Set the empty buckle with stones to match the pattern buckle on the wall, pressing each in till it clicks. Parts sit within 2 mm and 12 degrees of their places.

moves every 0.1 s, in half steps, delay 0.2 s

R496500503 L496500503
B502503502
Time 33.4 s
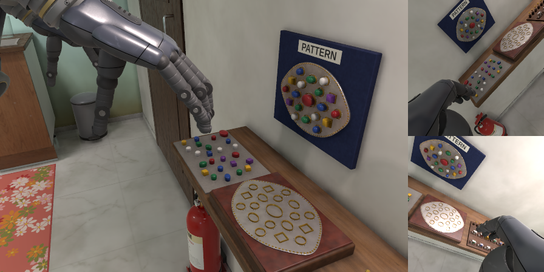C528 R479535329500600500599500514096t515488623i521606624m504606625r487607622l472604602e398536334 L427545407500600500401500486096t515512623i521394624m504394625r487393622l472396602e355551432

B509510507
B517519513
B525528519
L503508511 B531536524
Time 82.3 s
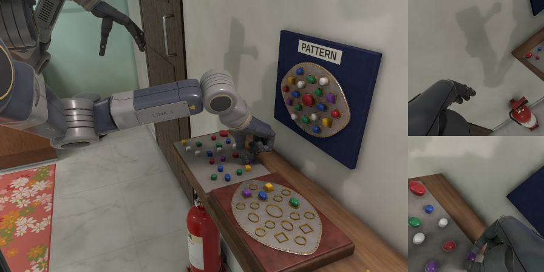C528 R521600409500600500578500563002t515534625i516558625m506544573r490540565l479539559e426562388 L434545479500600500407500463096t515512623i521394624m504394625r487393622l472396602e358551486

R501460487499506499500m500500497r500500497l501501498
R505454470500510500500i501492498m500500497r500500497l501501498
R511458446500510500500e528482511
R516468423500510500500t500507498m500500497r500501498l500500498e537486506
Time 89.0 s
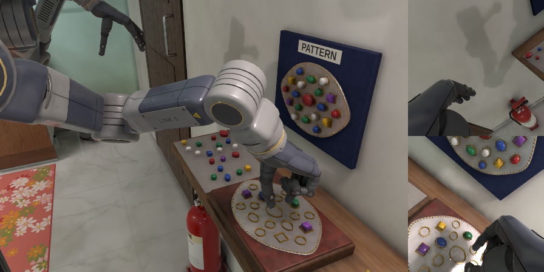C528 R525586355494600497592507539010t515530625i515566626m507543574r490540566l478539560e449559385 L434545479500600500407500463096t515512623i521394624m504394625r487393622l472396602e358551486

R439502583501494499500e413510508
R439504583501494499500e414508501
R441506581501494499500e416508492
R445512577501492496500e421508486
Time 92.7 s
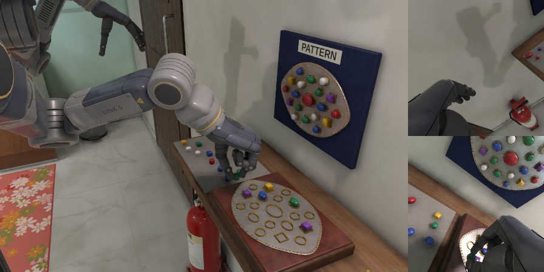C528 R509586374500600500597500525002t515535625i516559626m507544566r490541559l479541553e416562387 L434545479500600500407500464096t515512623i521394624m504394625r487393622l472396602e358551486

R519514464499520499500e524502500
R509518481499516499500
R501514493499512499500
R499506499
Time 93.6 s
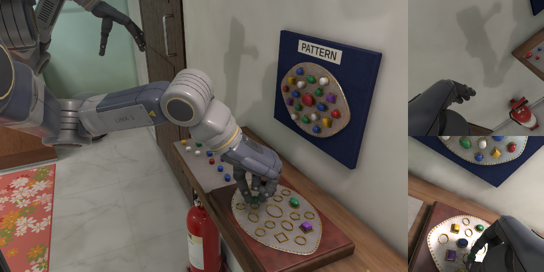C528 R517590360500600500600500503002t515535625i516559626m507545565r490542558l478541552e423563388 L434545479500600500407500463096t515512623i521394624m504394625r487393622l472396602e358551486

R497512503
R497508503t501505498i501494498
Rt500502499i500498499
Rt500499500i500501500
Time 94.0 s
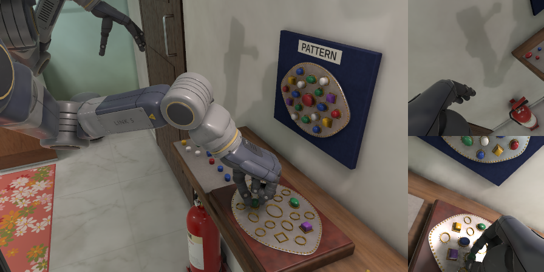C528 R517592361500600499600500503002t515535625i516559626m507545565r490542558l478541552e422563387 L434545479500600500407500463096t515512623i521394624m504394625r487393622l472396602e358551486

Rt500498500i500503500
R497500500t500497500i500504500
Rt500495500i499504500
hold
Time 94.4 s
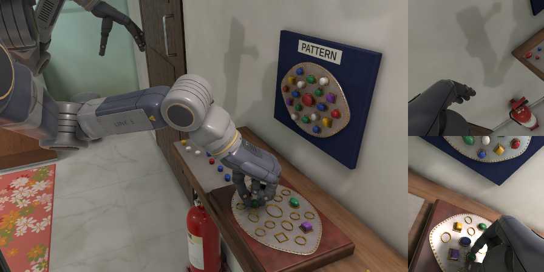C528 R517592361500600500600500503003t515534625i516560626m507545565r490542558l478541552e422564387 L434545479500600500407500463096t515512623i521394624m504394625r487393622l472396602e358551486

Rt500495501
Rt500494501
Rt500494501
Rt499493501
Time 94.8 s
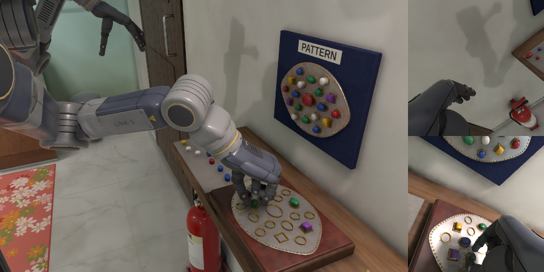C528 R517592361500600500600500503007t515533624i515564626m507545565r490542558l478541552e422564387 L434545479500600500407500463096t515512623i521394624m504394625r487393622l472396602e358551486

Rt499493501
Rt499492501
hold
R494490500501500501500t499491502
R494480500
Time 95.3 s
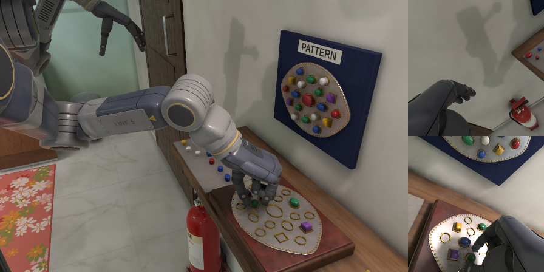C528 R517592361500600500600500503008t515532624i515565626m507545565r490542558l478541552e422564387 L434545479500600500407500463096t515512623i521394624m504394625r487393622l472396602e358551486

R486476501500500506500t500498501m500500502r500500502l500500502
R479482500501500511500t501504499m500501504r500499504
R483490501499500510500t501506499i500499500m499499507l500498505
R487498502499500507500
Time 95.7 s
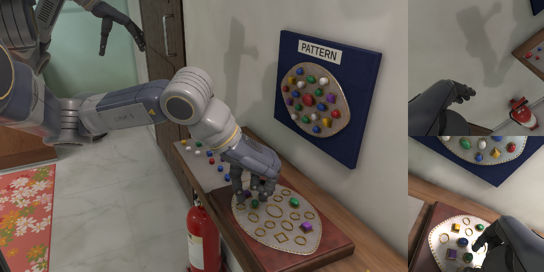C528 R515589361498600500600502503016t514523626i515565626m507545565r490542558l478541552e424562388 L434545479500600500407500463096t515512623i521394624m504394625r487393622l472396602e358551486

R492504500500500506500m499500502r500500502l500500503
R496510499m500500502r500500502l501500502
R497514500m500500502r500500502
R497518500m500500502r500500502
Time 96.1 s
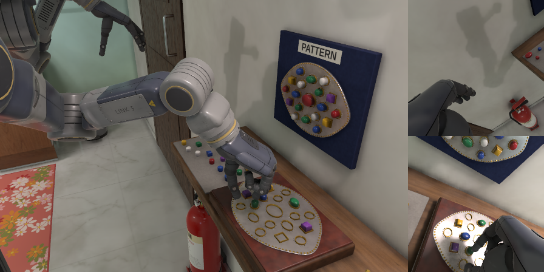C528 R513588360491600500600509502010t515529625i515564626m506544571r490541562l478539557e425560389 L434545479500600500407500463096t515512623i521394624m504394625r487393622l472396602e358551486

R496526499499500501500m500500502r500500502l500500501
R496530499i500503501
R494534500i499504501
R493536499i499507502
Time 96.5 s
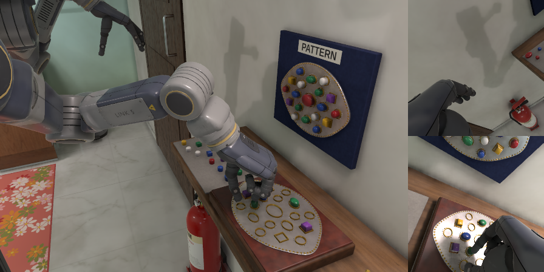C528 R513590360493600500600507502008t515529625i516560624m506544573r490541564l479539559e425561389 L433545479500600500407500463096t515512623i521394624m504394625r487393622l472396602e358551486

R490536499i499509503
Ri498511504
Ri498513504
Ri498514505
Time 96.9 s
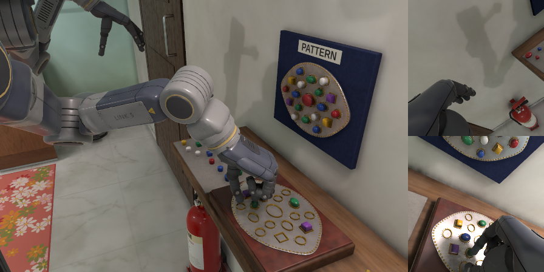C528 R514590360495600501600505502006t515529625i516557623m506544574r490541565l478539559e424562388 L433545479500600500407500463096t515512623i521394624m504394625r487393622l472396602e358551486

R490530499i498515505
R489512501i497517505e507492507
R490492502i497518504e511484512
R492484515499498504500
R493480529i499507501
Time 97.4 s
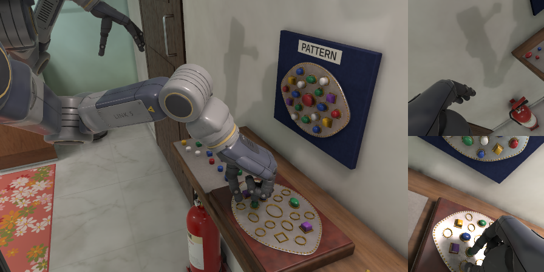C528 R514590360494600501600506502007t515530625i516559624m506544574r490541565l478539559e425561389 L433545479500600500407500463096t515512623i521394624m504394625r487393622l472396602e358551486

R484484548500496497500i501493498r500499501
R481490563500494494500i502490498
R480498576500494494500i501492498
R479502583501496496500e456494498
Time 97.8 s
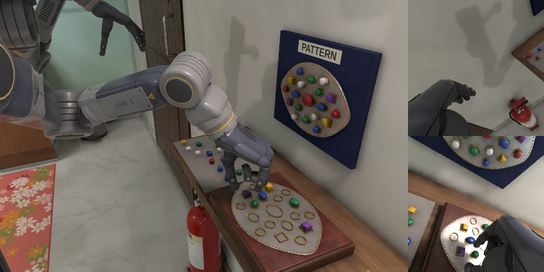C528 R512586366493600500600507504013t515529625i514572628m506544574r490541565l478539559e421559390 L434545479500600500407500464096t515512623i521394624m504394625r487393622l472396602e358551486

R479510583501494496500e460494497
R481518575501494496500
R486530552500494494500i500499500
R490536532500494494500
